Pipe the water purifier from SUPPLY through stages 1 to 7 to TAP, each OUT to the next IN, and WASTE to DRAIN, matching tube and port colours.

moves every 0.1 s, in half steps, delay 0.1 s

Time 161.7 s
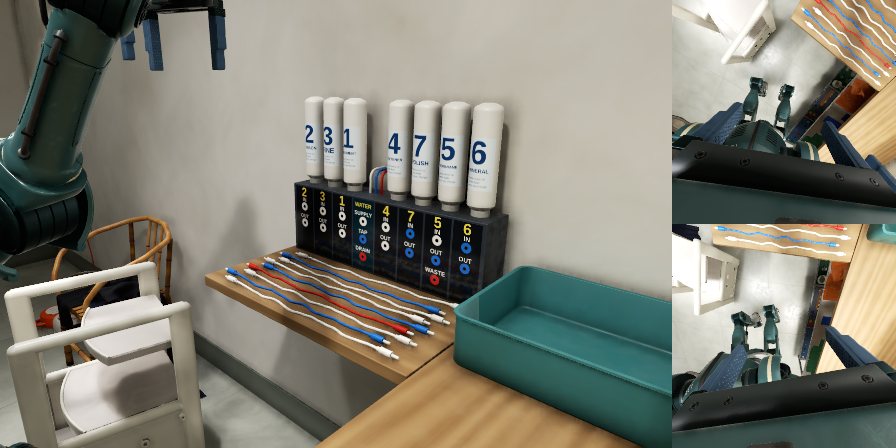C517 R441497448501600500591499458110e442476381 L392490485501600500591499459110e328472471

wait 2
R504500502502500498500
R508502504506498496500
R514504507510498495500
R518506509514496495500
R523506511517496491500e505510480
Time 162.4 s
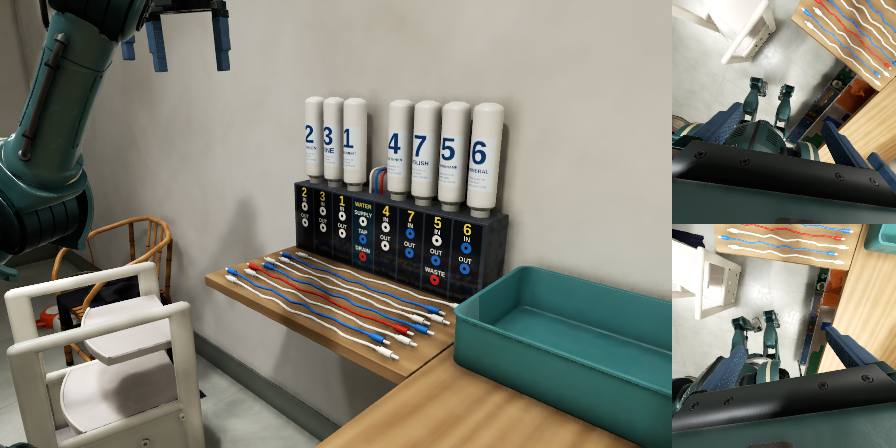C517 R443497449503600505591499459110e442477380 L392490485501600500591499459110e328472471

R529504516521494487500e505512476
R533502518525492485500e507518472
R537502520527490483500e514524471
R543498524531488480500e514526469
R545494528535484474500e516530467
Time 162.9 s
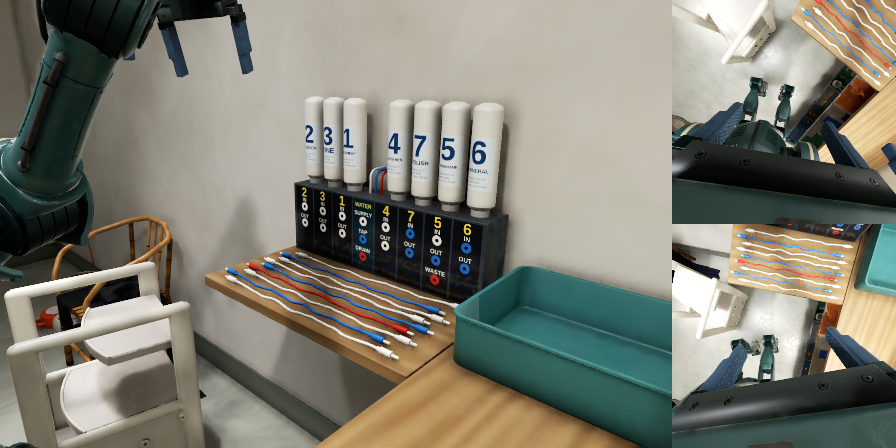C517 R453498454516594530594494467110e445482372 L392490485501600500591499459110e328472471

R544488530538482470500e518536465
R542480532538480466500e520538465
R540472534540478462500e522542467
R534464536544474458500e524548467
R526454535545472452500e524554469
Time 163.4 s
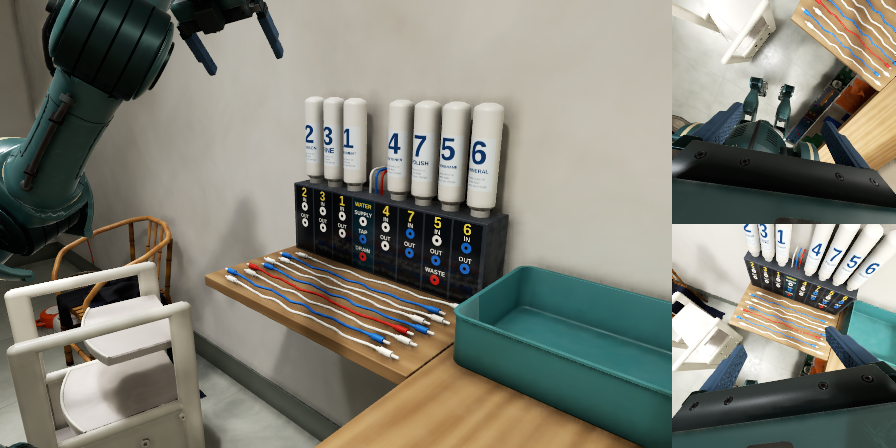C517 R463492463533568565594473481110e451493363 L392490485501600500591499459110e327472471

R514442533547470446500e525558473
R502432530549470441500e527562477
R491424524549470437500e529564482
R479420517550470431500e529564490
R467416510550470427500e532568498
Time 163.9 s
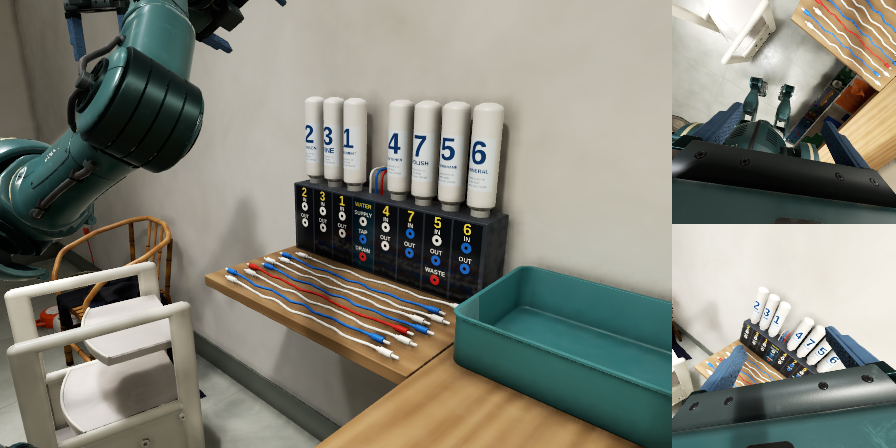C517 R463476470534520592576437485110e456505358 L392490485501600500591499459110e328472471

R460422502550474425500e534568508
R458432496548480424500e531564512
R458446494546486426500e529558518
R460462496540490430500e529554526
R462480502536492430500e527550527
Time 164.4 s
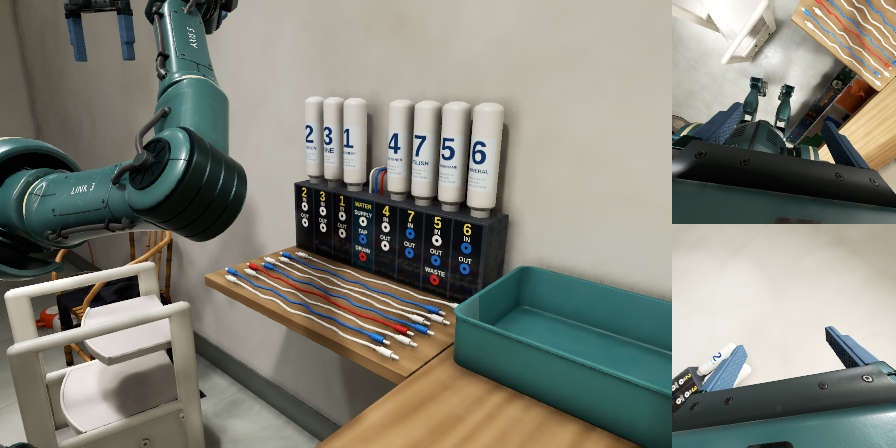C517 R451458469505460591521411459110e466525361 L392490485501600500591499459110e327472471

R464496508532496430500e524544531
R455514516528496431500e526540537
R443530521524494429500
R429546526522492427500
R418564530520492423500
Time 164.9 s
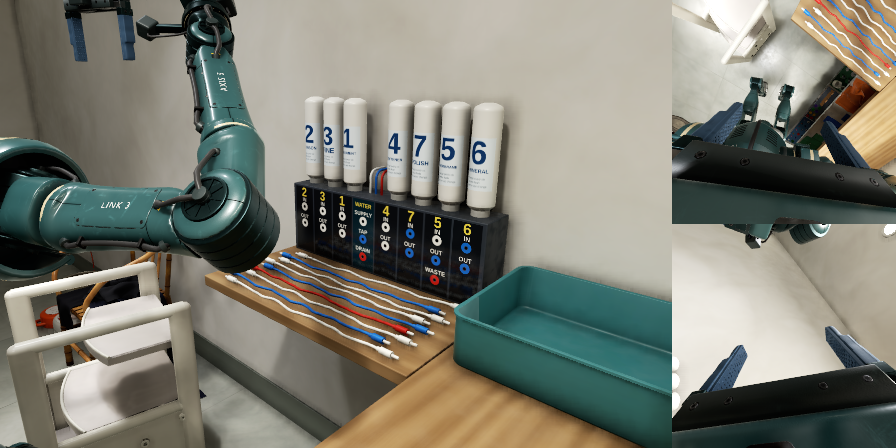C517 R437463474468446578470428438110e472535371 L392490485501600500591499459110e328472471

R410582531518488421500e517526549
R404598531516486419500e516514547 Le496496502
R402614529514484419500e514510547
R405628525512482417500e511506551 Le504506498
R415642524508478416500e513502553
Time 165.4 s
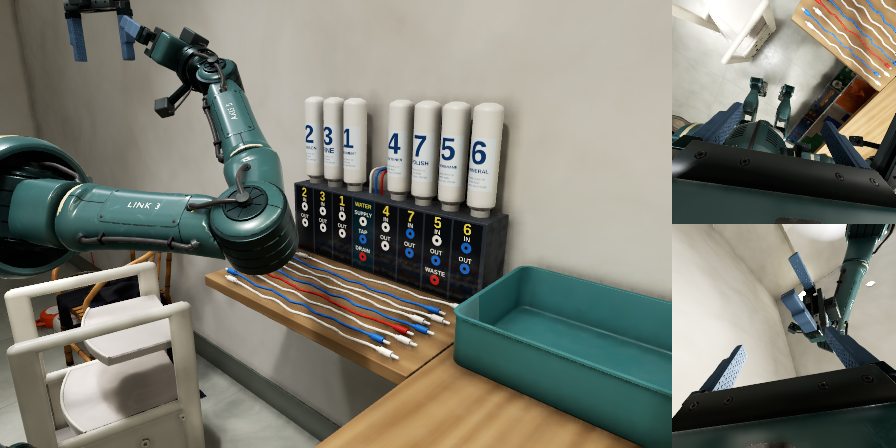C517 R415486480430470565443468424110e475539381 L392490485501600500591499459110e327471471

R425650518509476414500e511498555
R439656515506476416500e509496551
R455660510504474416500e505490550 Le500500500
R474658505504474418500e501488548
R494652502502474418500e500482546
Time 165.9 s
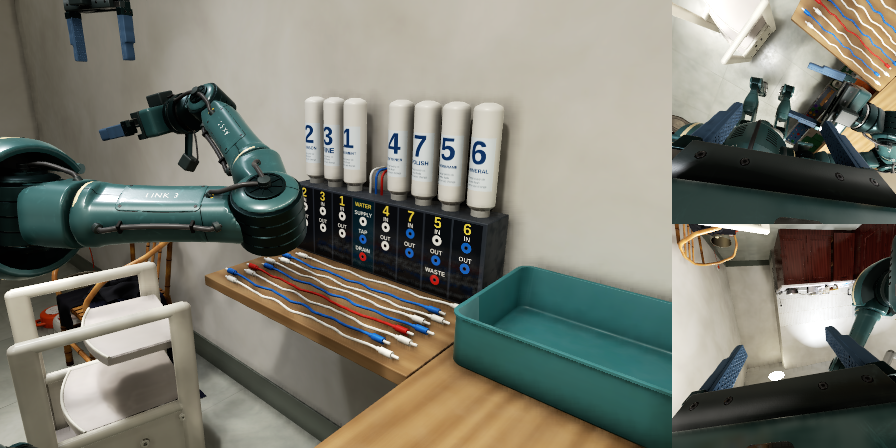C517 R399526484416527546456515411110e477538395 L392490485501600500591499459110e327472471

R512646501500474420500e500482544
R530632500498474422500e498476544
R542618498498476424500e496474542
R554604497498476428500e496478536
R562590497496478432500e494478536
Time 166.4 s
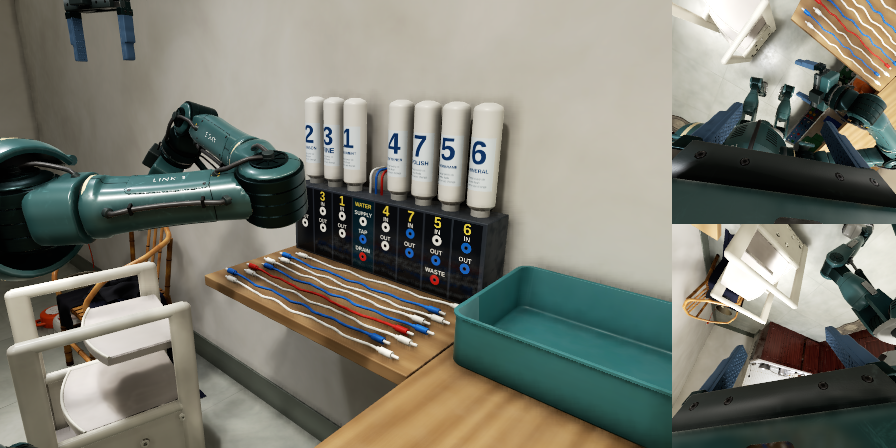C517 R405562484445579529498533406110e477533406 L392490485501600500591499459110e328472471

R570572500496482434500e494478532
R572556500495484438500e492476530
R572544500495484444500e493476524
R570532500495486448500e493476522
R566520502495488452500e493476520
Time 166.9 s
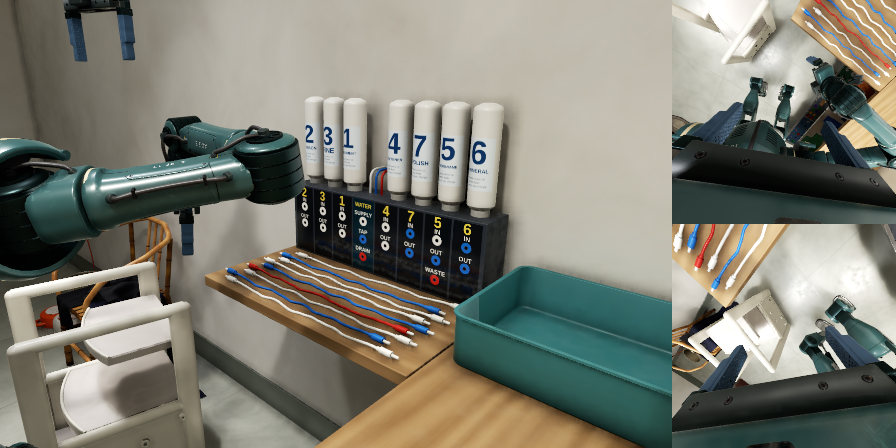C517 R426578484496598519532520407110e475526414 L392490485501600500591499459110e328472471

R558512501496490458500
R554506501496492462500
R546502500496494468500
R538498502497496474500e493484512
R530498502497496478500
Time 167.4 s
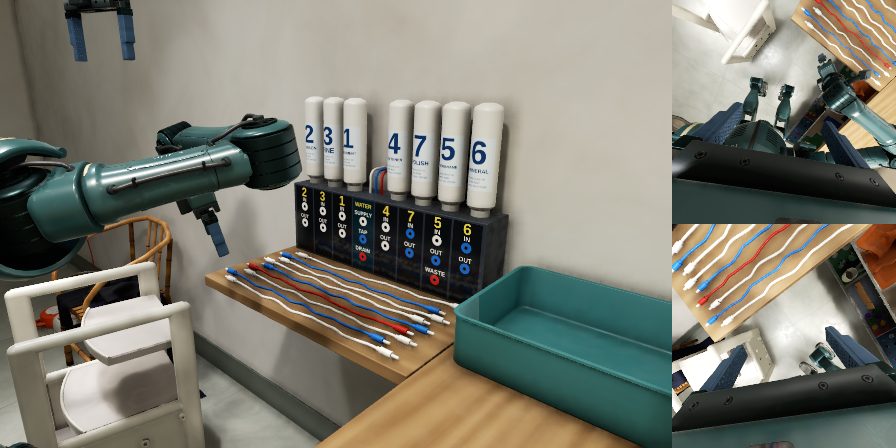C517 R439580484526595517542504409110e474523418 L392490485501600500591499459110e328472471

R522498499499498484500
R512498499499498490500
R506498500
hold
hold
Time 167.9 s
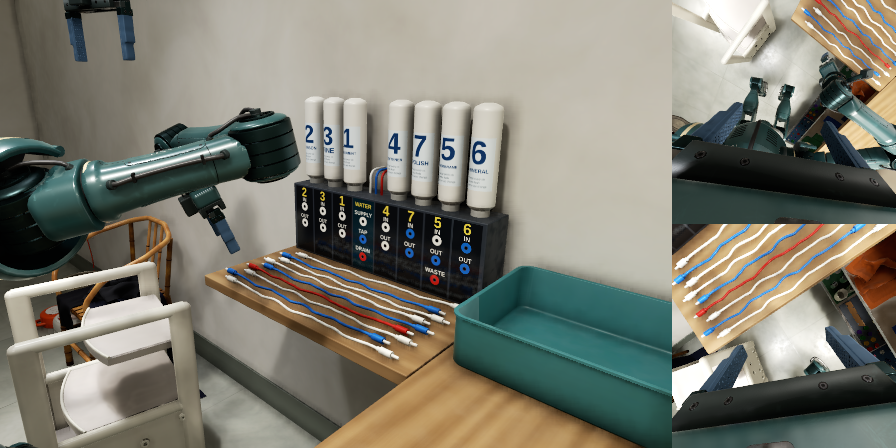C517 R442579484534593517544500410110e473522419 L392490485501600500591499459110e327472471

hold
B502498498
B507494494
B513488489
B520482483
B526477477
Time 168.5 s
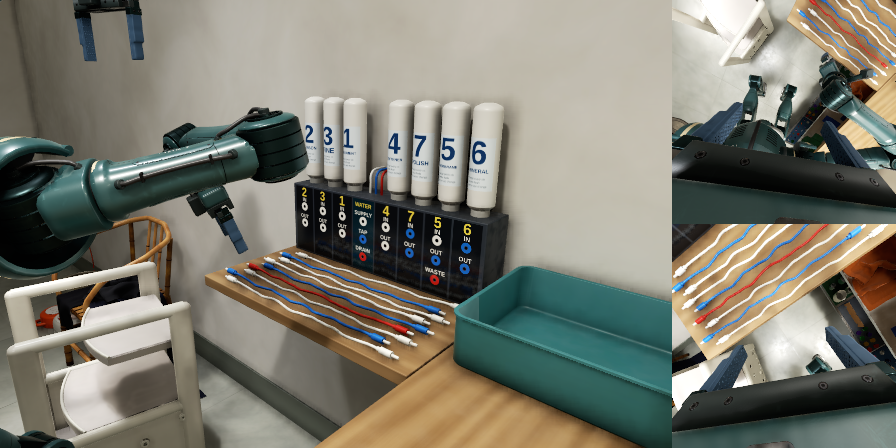C517 R448579484534593516542500409110e477522418 L397490486501600500590499457110e332472473

B531472472
B535468469
B539464466
B541463464
B542462462
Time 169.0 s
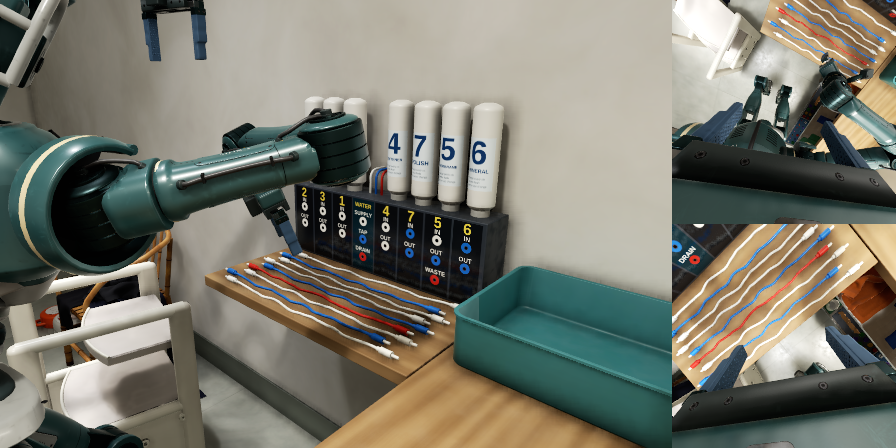C517 R478579481536593512532500405110e497522413 L428490488501600500585499448110e359472482

B542461462
B541462464
B538465466
B535468469
B531472472
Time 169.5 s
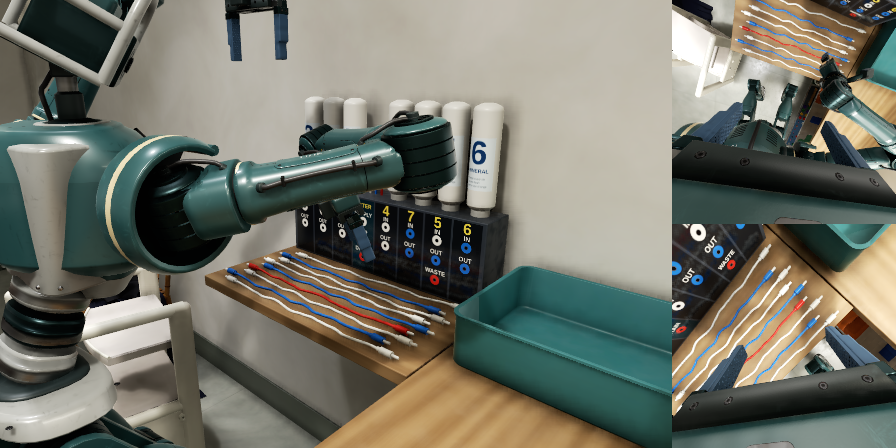C517 R516579472537593507518500402110e528522401 L467490487501600500577499436110e402472491

B526476477
B520482482
B514488488
B507494493
hold
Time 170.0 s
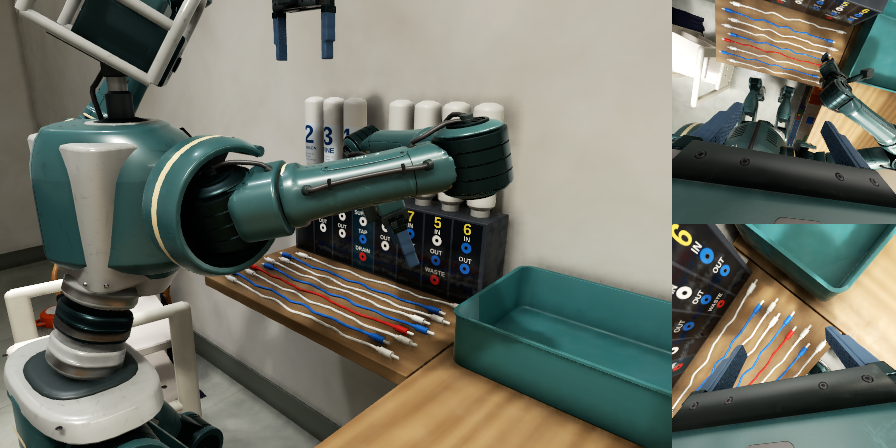C517 R531580467537593504512500401110e539522395 L484490484501600500573499431110e418472492

hold
hold
hold
hold
hold
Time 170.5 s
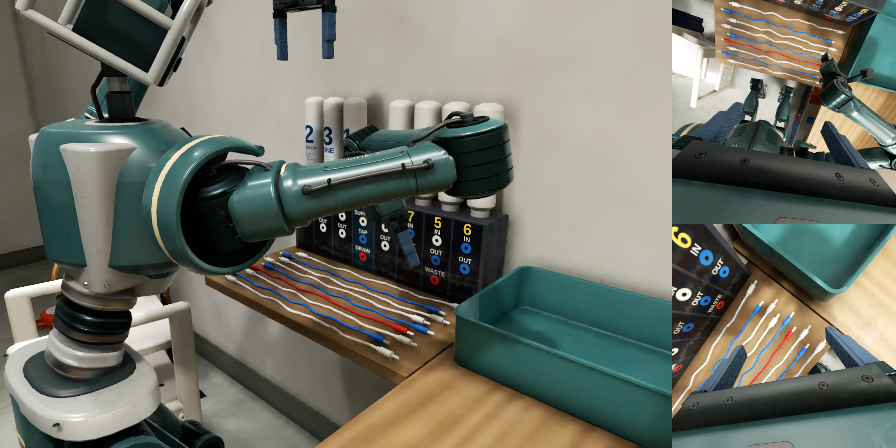C517 R531579467537593504512500401110e538522395 L483490484501600500573499431110e418472492

R500500500500500500460 L498504502500498500460
R500504500500504498460 L493522514504492500460
R500510500498508498460 L485542527508486500460
R498516500498514496460 L474570545512476501460
R498520500498520494460 L465594558514468501460
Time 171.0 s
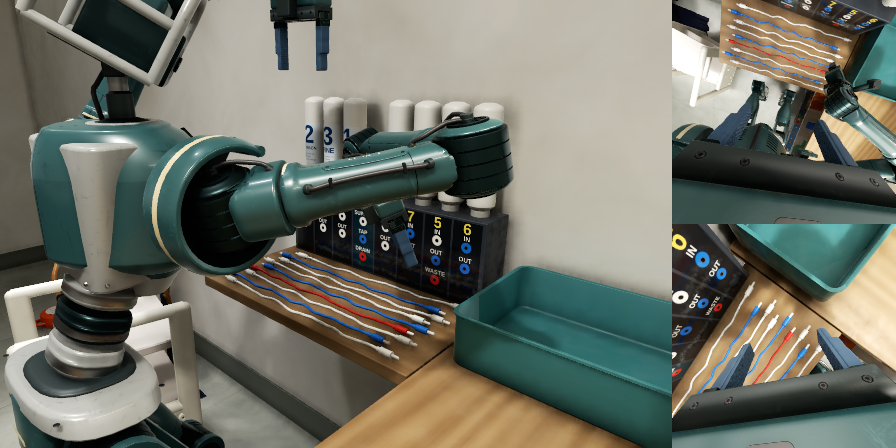C517 R531581467539592502506499400080e539522397 L480499489500600505580503439079e411469497

R498524500498522494460 L460608568516462501460e443494557
R500524500496522494460 L458612570518462501460e456508566
R500524500496522494460 L458614570520462501460e468518568
R498524500498522494468 L458614568520462501500e479524565
R498524498498522494500 L458612568518462501500e485522553
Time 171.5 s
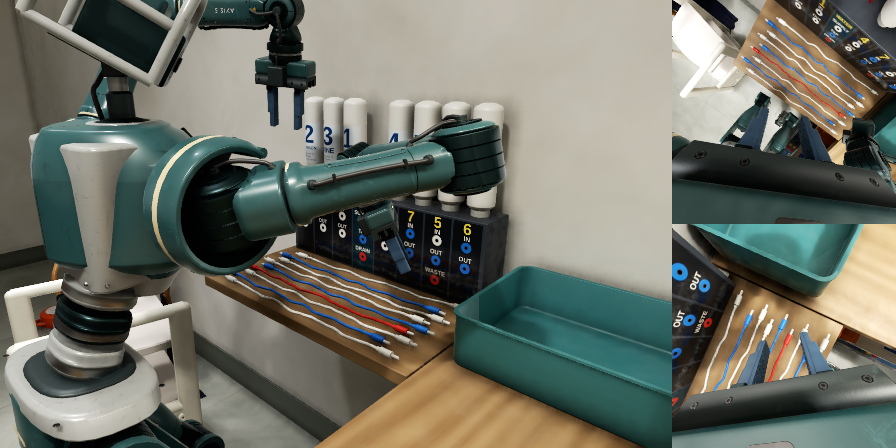C517 R530587467543590492488497401039e539523404 L471525506496598519594510468038e401470510

R498524498498522494500 L456612568518460501500e491524550
R498524498496522494500 L456610568518460501500e500526544
R498524500496522492500 L456612566518462501500
R498524500498522492500 L456612566518462501500e512532539
R498524498498522494500 L456612568520462501500e517550553
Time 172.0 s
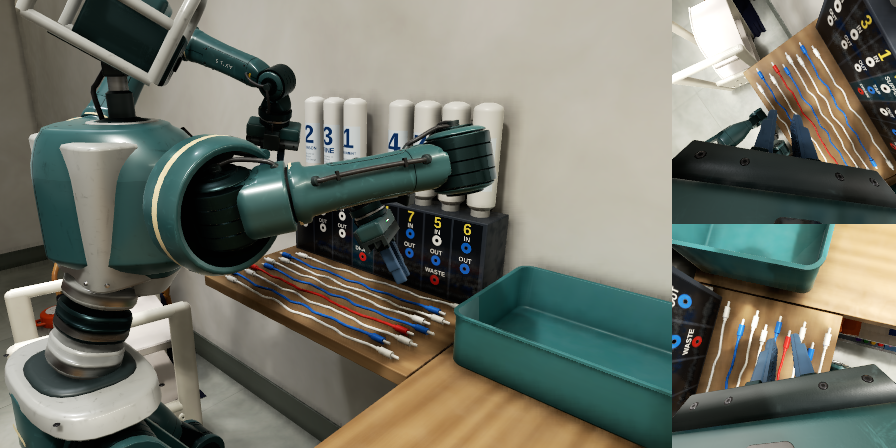C517 R530594466547586481466497406021e539526413 L458558525485593532599513508021e400479525

R498524498498522494500 L458610568520462501500e518572571
R496524500496522494500 L458610566518460501500e514594583
R498522500496522494500 L459610564518460499500e508610585
R496524500496522494500 L459610564520462499500e500620576
R498526500498522494500 L463604560520462501500e503610556
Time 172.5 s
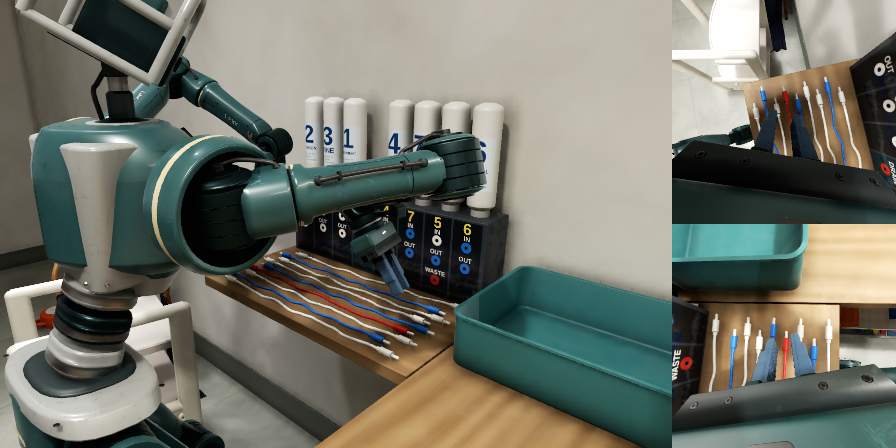C517 R529599466547583470449497414021e538529419 L448585541472588539590510541021e403498542

R500530502498524494500 L469598552520460501500e508600538
R504538504498524494500 L482584537520460501500e523578519
R506548504498520494500 L493572524518464499500
R506550504498514494500 L499558512512476499500
R504546500 L502548504506488500500e516544503
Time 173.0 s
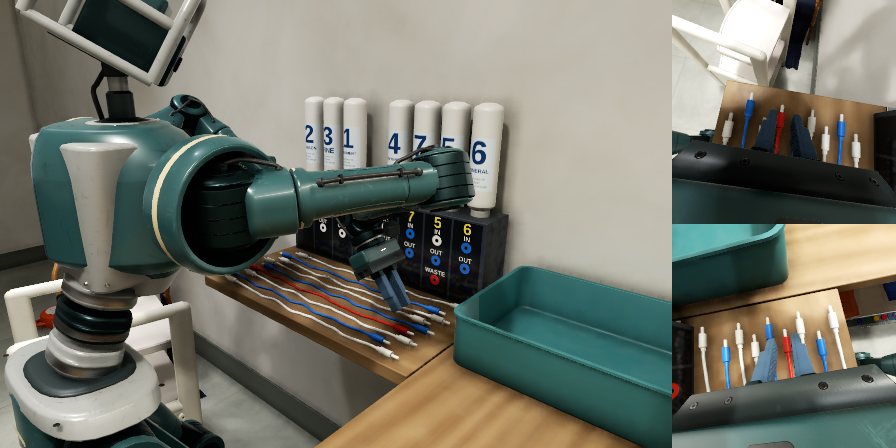C517 R530609467544580460433499426021e536535426 L443608552458581541571501571021e407521550

R502530500500502500500 L500530502e502538506
R500514500 L500514500e496524506
R500504502 L500504500500500498500
L502500498
R500500500
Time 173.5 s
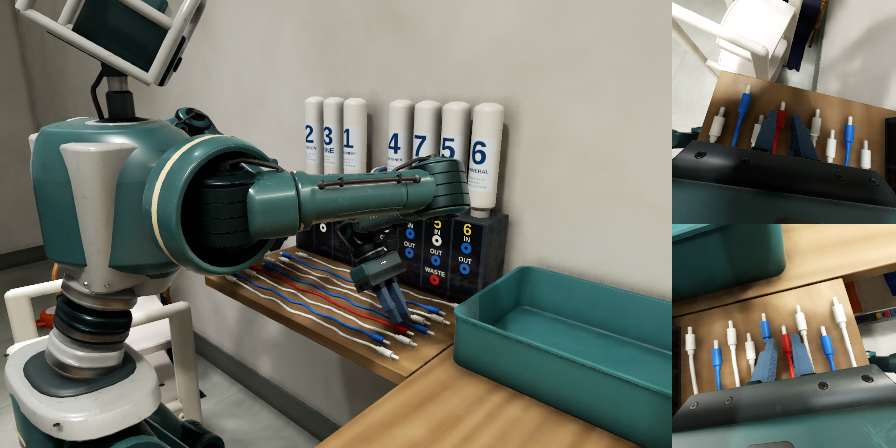C517 R530615467544580459432500427021e536539428 L443614552456580541568500573021e408529551

R498500500
hold
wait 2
R500506500 L500508500
R498514500 L498516498
R498524500 L498524498
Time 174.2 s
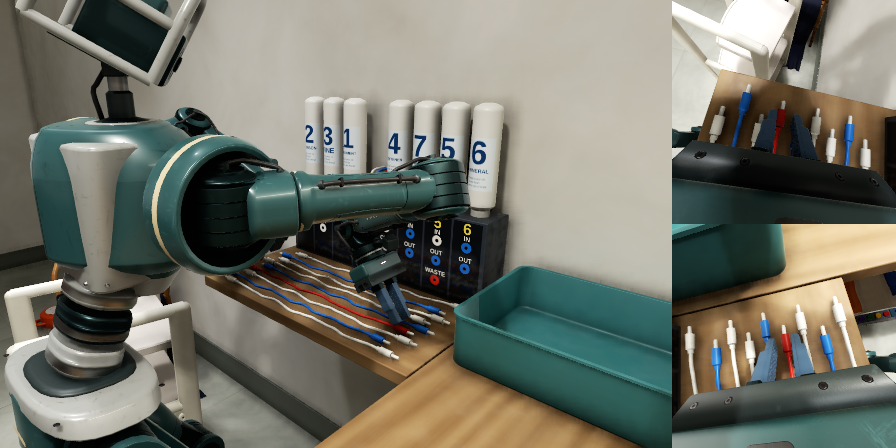C517 R530615467544580459432500427021e536539429 L443614552456580541568500573021e408529551

R498526500 L498526498
R500520500 L500522500
R500510502 L500512500
R500504502
hold
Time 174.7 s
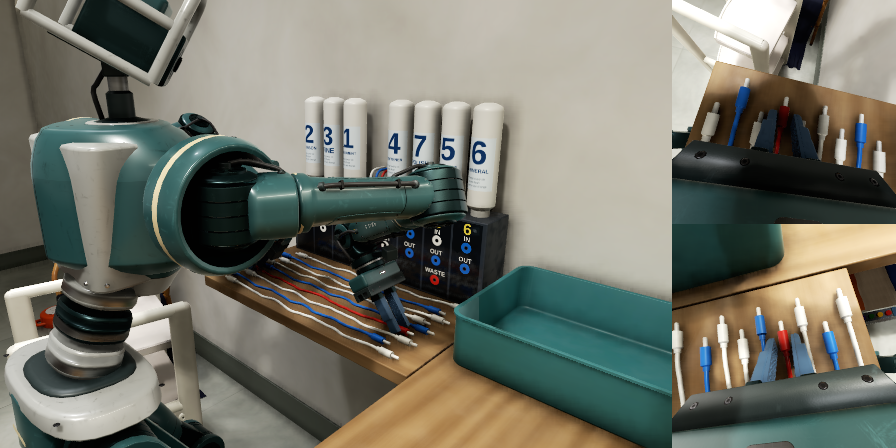C517 R530620467544580459432500427021e535542430 L443619552456580541568500573021e410532551

R500502500500500500480 L500500500500500500479
hold
hold
hold
hold
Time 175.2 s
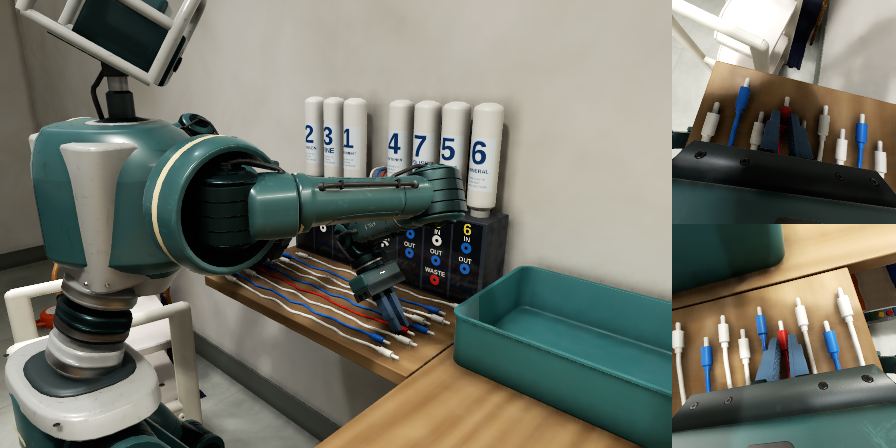C517 R530620467544579459432500427012e535542430 L442619552456580541568500573012e410532551

hold
R496480498500494500500 L498478498500504500500
R492454496500488500500 L498452494500510500500
R492426494502478500500 L499426488500522498500
R492412494502468500500 L501412484500532498500
R494410498502458500500 L509410484500544498500
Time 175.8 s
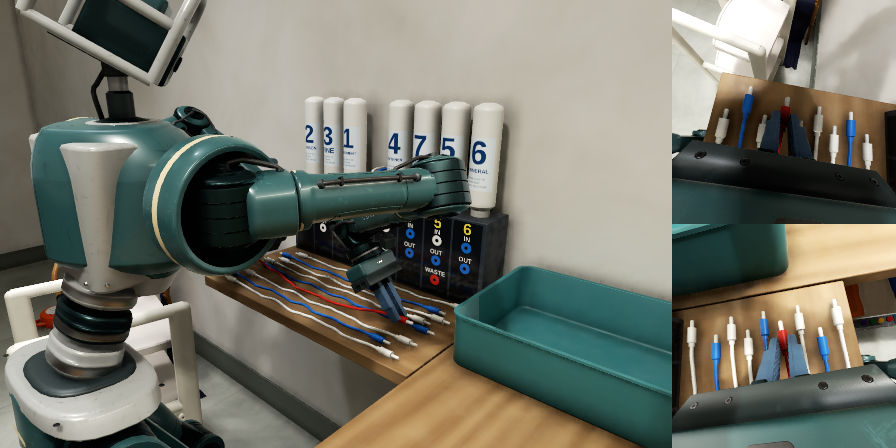C517 R528612467548580463439500421012e536537427 L442611550460581544574500567012e407526552

R498418504502450500500 L519418485500550498500
R509434519502446500500 L540434492500554498500
R522448535504444500500 L562448499500556498500
R533464552504444500500 L584464502500558496500
R539472560504442500500e502478466 L600472501500558496500e519480487
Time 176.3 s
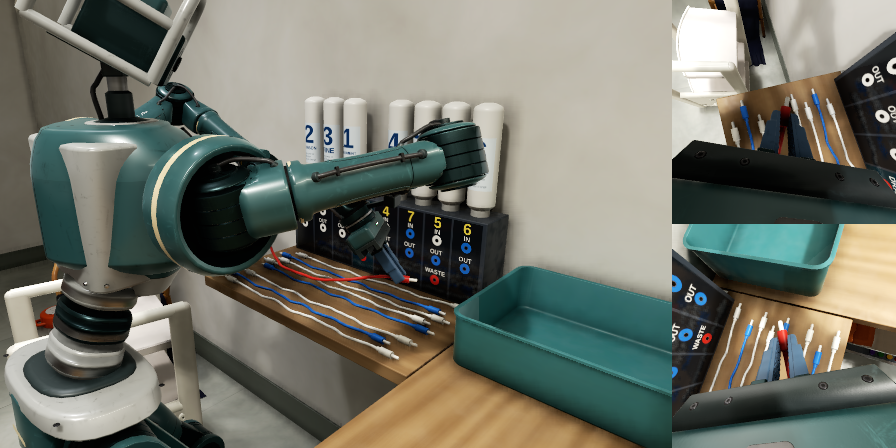C517 R531591471559581493484503401012e538523415 L452590548489581558597497522012e401512550

R537478560504442500500 L611480488500556496500e533486484
R529482558504444500500 L618484472500556496500e541494482
R519492553504444500500 L618492458498556496500e547504480
R515502549504446500500 L617504452498556496500e551512481
R516532543504450500500 L602534457500552496500e549528487
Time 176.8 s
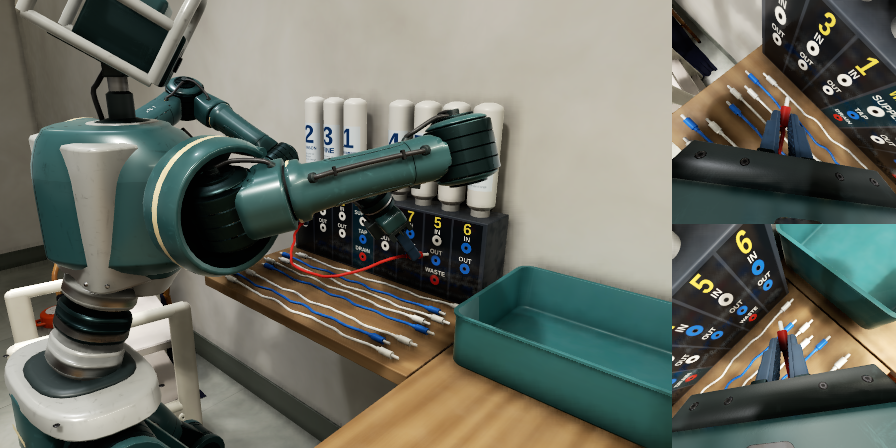C517 R538587487554581525535505406012e539522406 L482586542521581555596494472012e413512545

R516564539504454500500 L586566469500546496500e542546494
R520592537504458500500 L571592488498542496500e534560500
R524598537502464500500 L560598501498538496500
R524582535502472500500 L549582513498530496500
R524556533502480500500 L537560520498520498500
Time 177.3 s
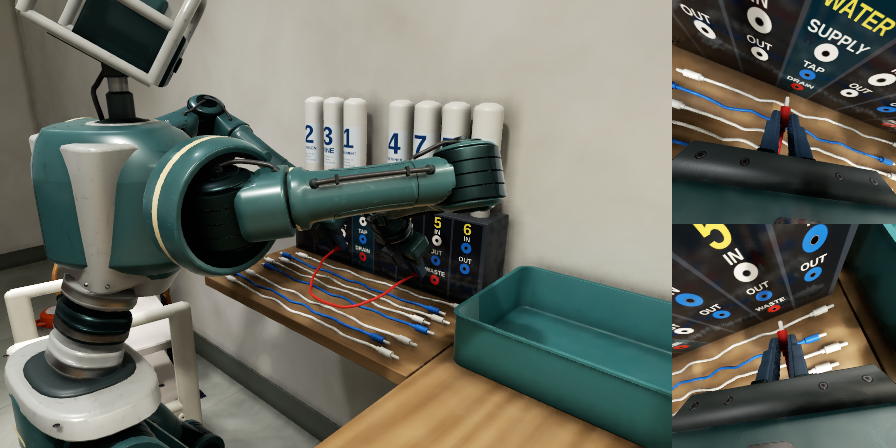C517 R543604496541580544565508424012e540531405 L502602537542580544579492439012e421523544

R517532521502488500500 L521534517500512500500
R507514510 L510516509
R502502504 L504504502
R502500502
R502500502 L500500502
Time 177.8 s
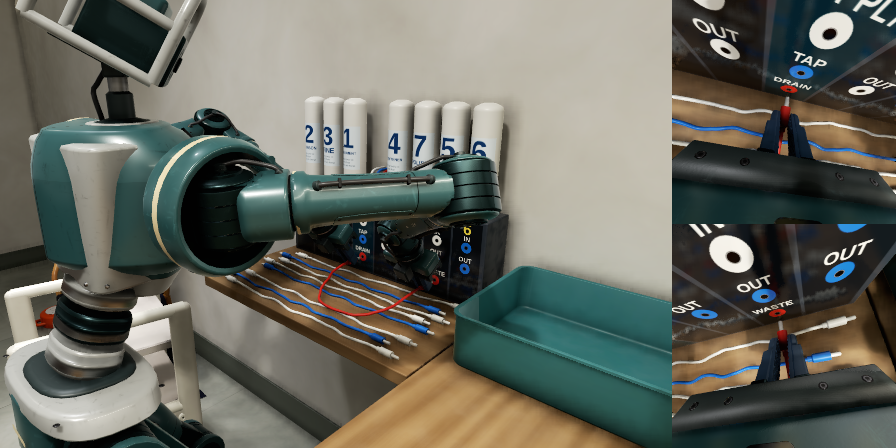C517 R546612501537580548572508432012e540535408 L507611540546580539572492431012e423529544

hold
hold
hold
R504500506 L506500506
R507500512 L511500511
R509500515 L513500513
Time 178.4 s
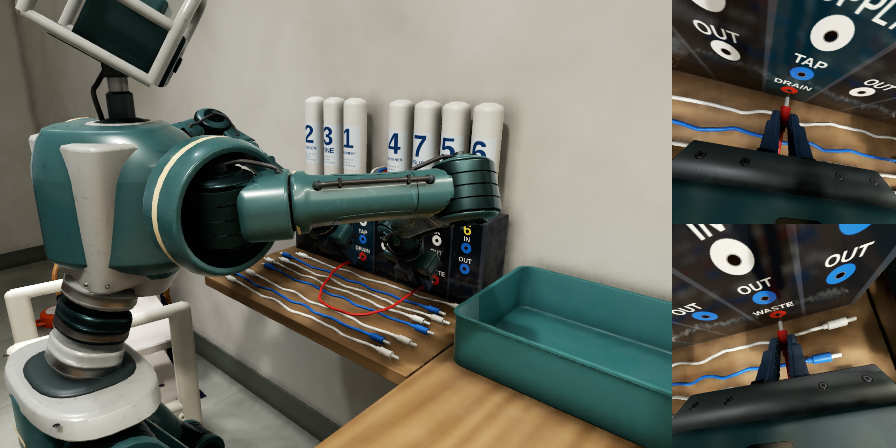C517 R547612502537580548572509431012e540535410 L508610541546580539572492432012e423529544

R511500515 L513500515500498498500
R513498515502500498500e497492516 L513498517
R515498515e497492514 L515498519502500498500
R519496519e500502508 L519498523504500496500
R521496521504500496500e500504508 L521498525
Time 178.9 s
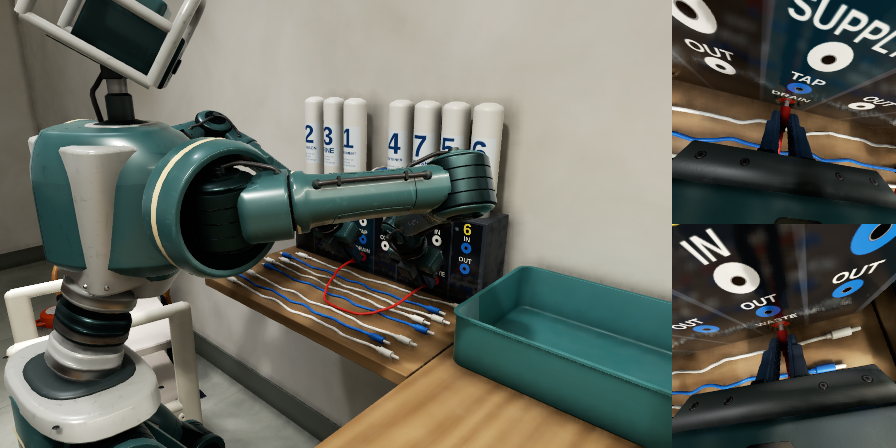C517 R549612505537579548572508431012e540534412 L510611544546580539573491432012e424531543

R521496521 L521496527504500494500
R525494525506500494500 L522496531506500492500
R527494527506500494500 L524494533
R527494525 L522494533506498494500
R529492528508500492500 L524494535508498492500
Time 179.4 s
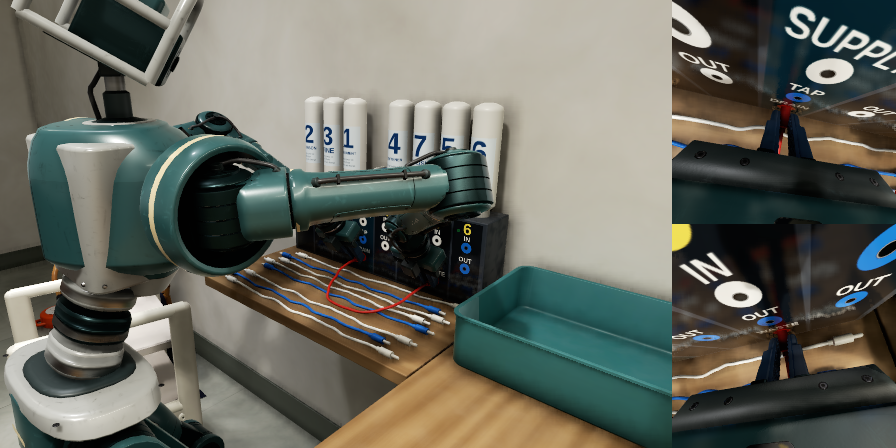C517 R551612506537579548572508431012e539534414 L512611545547579539572491432012e424531543

R532492530 L528494540
R534492532 L530494542
hold
R523494523506500494500 L520494529506498494500
R509496511504500496500 L509496515504498496500
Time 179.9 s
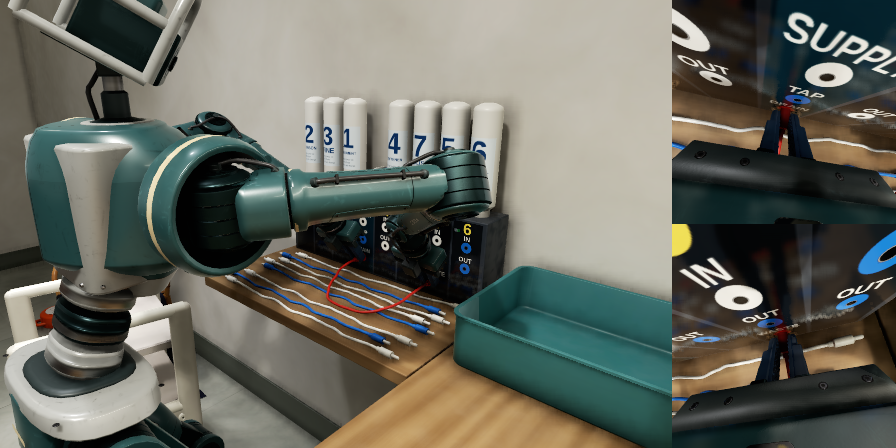C517 R551612507537579549572508432012e539535414 L512611546547579539572491431012e425531543

R500498502502500500500 L502498504502498498500
R494498496500500502500 L496498496500498500500
R492498496 L494498496
L494498496
hold
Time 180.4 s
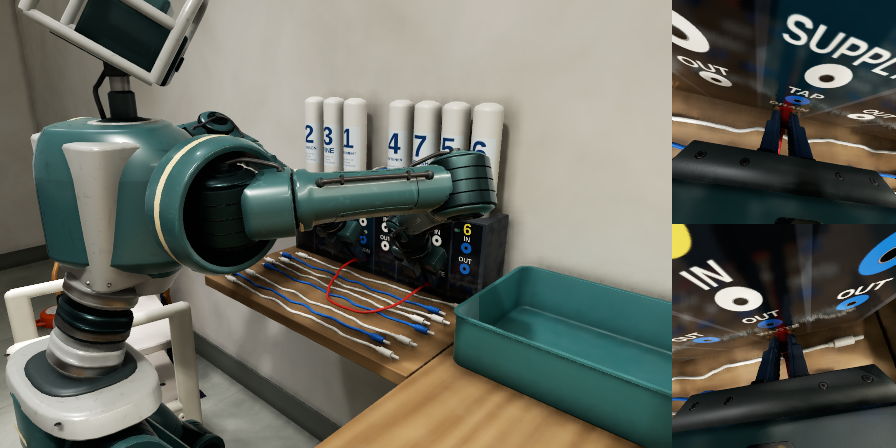C517 R551612507537579549572508431012e540534413 L512611546547579539573491432012e424531543

hold
R498498498500500500500 L498498498500500500500 B500500500
hold
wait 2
R500498500 L500500500
hold
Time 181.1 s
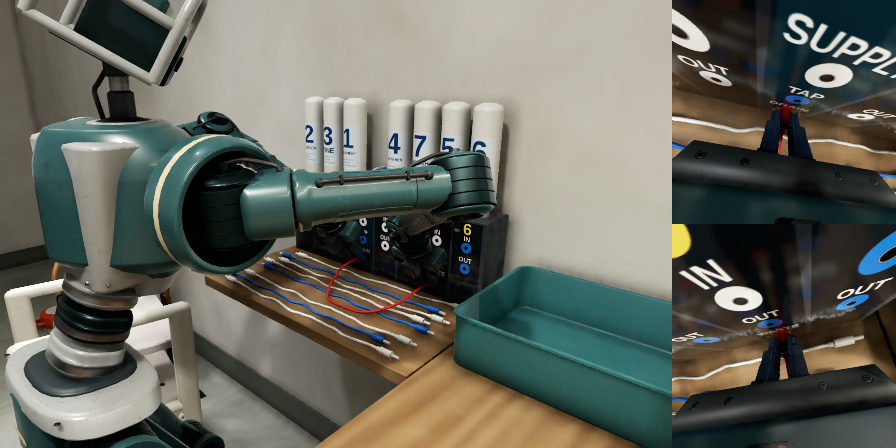C517 R551612507537579549572508431012e540534413 L512611546547579540573491432012e424531543

hold
hold
R500500500500500500510 L500500500500500500510
hold
hold
hold
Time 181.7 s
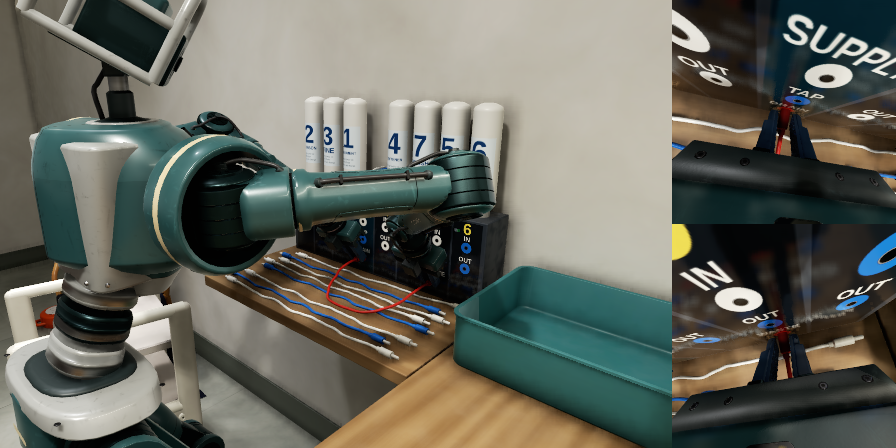C517 R551612507537579548572508431022e540534413 L512611546547579540573491432022e424531543

R496496496 L496496496
R487482485 L485482487498498502500
R477466473500506500500 L471466480498494502500
R472456462498516500500 L457456480500484502500
R472458458496528500500 L447458485500472502500
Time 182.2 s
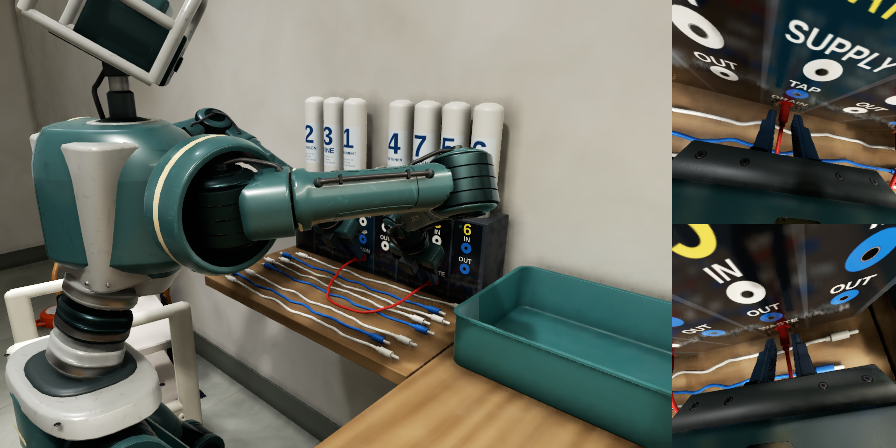C517 R548607503538579547570508429022e540532409 L508606543545580540575491434022e422526544

R482468459496540500500 L440468501500460502500
R494482464496550500500 L437480521502452504500
R508494468496554500500 L432494540502448506500
R518500469496556502500 L431500554500446504500
R524502469496556500500 L429504560500444504500
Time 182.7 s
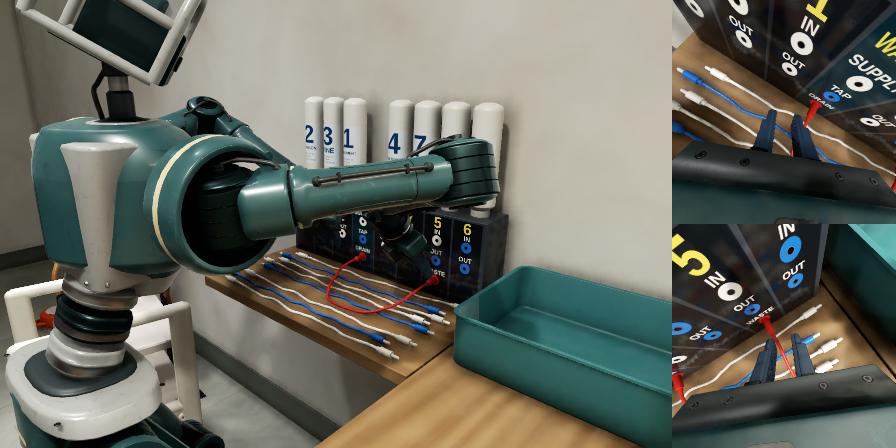C517 R546601494552580529541506409022e540530411 L494600545527580553593493463022e419522545

R526504471496556500500e494500534 L429504562500444504500
R526506471496556500500e494502532 L429504560500444504500
R524504471496556500500e495504528 L429504560500444504500
R522504471496556500500e495510528 L431504558502444504500
R519504473496556500500e492508532 L435504557502444504500
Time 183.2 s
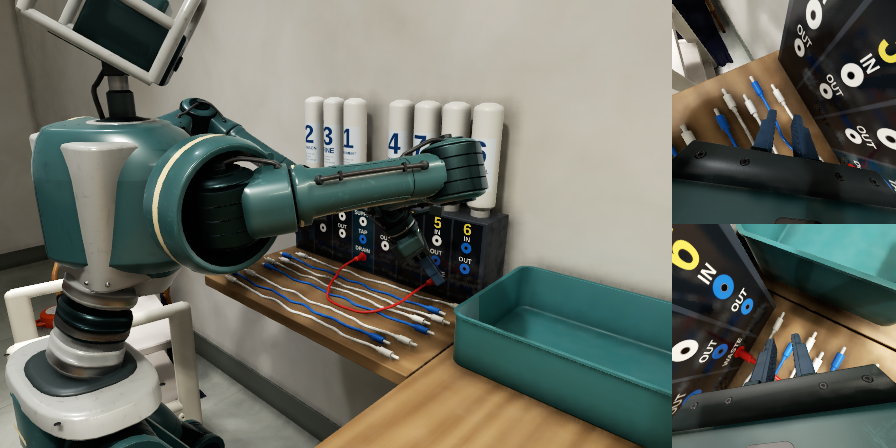C517 R553602485559581494486503401022e538531421 L473601563492581558598496519022e412524549

R517510479496556500500 L445508547500444504500
R513516487496554500500 L460516536500446504500
R504522498498552500500 L481522523500450504500
R495528510498544500500 L495528512500456504500
R485534521498532500500 L500534506500466502500
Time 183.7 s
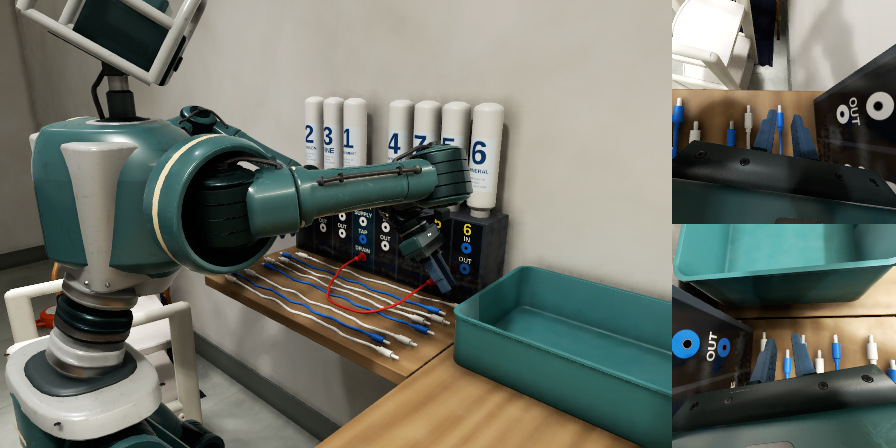C517 R556606482549580465441501419022e534537432 L462605573463581546578500563022e416531548

R477536527498520500500 L502536502500480502500
R473534527 L500532502502492500500
R477526523500502500500 L500526500502498500500
R485516515 L500516500
R494508508 L502508500
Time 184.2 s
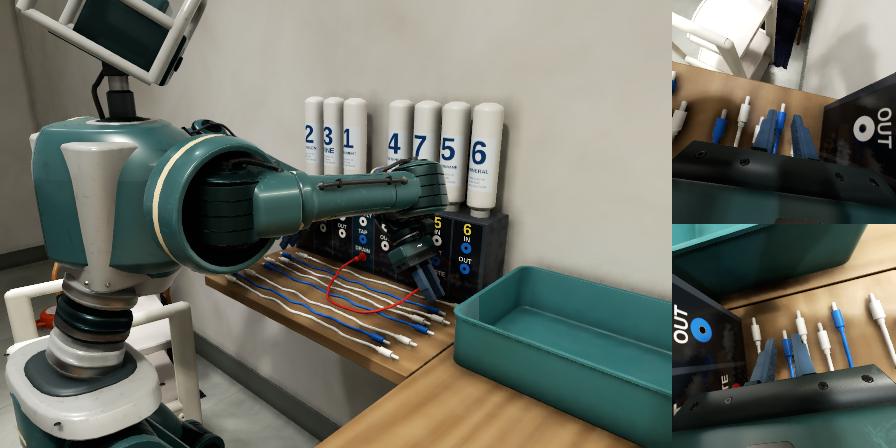C517 R550613487544579458431500428022e530542441 L462613573456580541569500573022e419536547

R498504504
hold
L500500498
R500498500
hold
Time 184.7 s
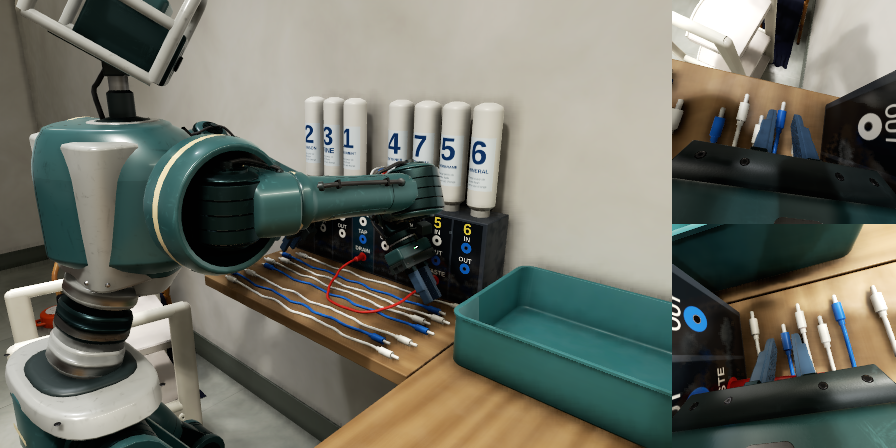C517 R549615489544579458431500428022e529543442 L462614573456580542569500572022e419537547

hold
hold
R500508498 L500508500
R502516496500498500500 L498516498498498500500
R502524496 L498524496
R502526496 L500526498500498498500
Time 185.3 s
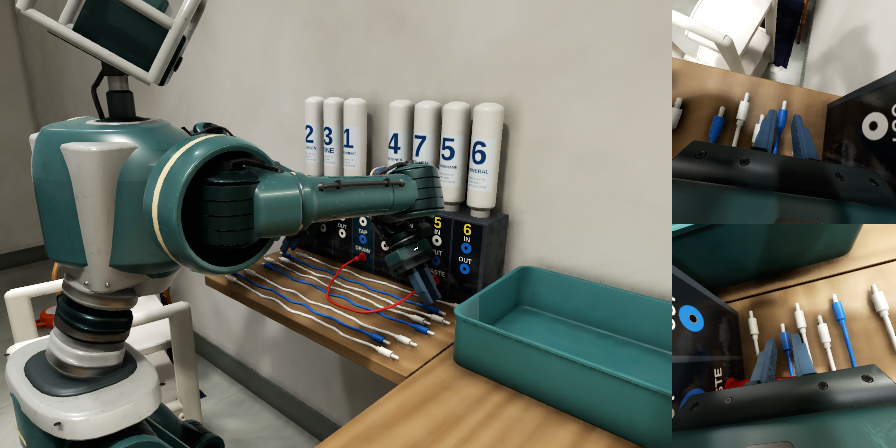C517 R549616488544580458431500427022e529544442 L462615573456580541569500573022e420538547

R500520498 L500522500
R500512500 L500512500
hold
hold
R500500500500500500478 L500502500500500500478
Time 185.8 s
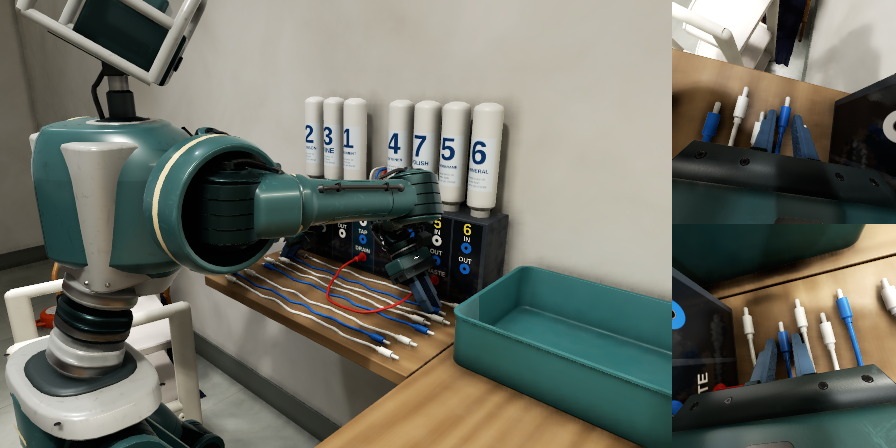C517 R550620488544579458432500427022e529546442 L462619573456580541568499573022e420540546

hold
hold
hold
hold
hold
